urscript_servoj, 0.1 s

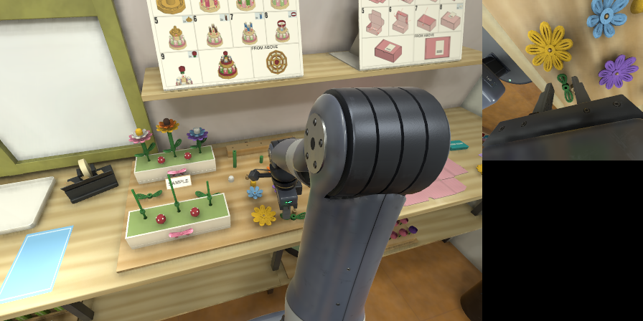R joints 12 21 105 -9 54 94, 405 -101 62, -2 -12 -99, 98 -20 1, 38. Torso joints 360. Base. Head -14 41. Camera 22 133 634, 73 -18 -66, -24 -97 0
servoj([0.2094, 0.3674, 1.8333, -0.1508, 0.9389, 1.6472])
rq_move(167)
set_torso([0.360])
set_base([0.000, 0.000, 0.0000])
set_head([-0.2467, 0.7192])

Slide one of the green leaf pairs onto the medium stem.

servoj([0.2139, 0.4065, 1.8466, -0.1558, 0.8966, 1.6597])
rq_move(174)
set_base([0.000, 0.000, 0.0001])
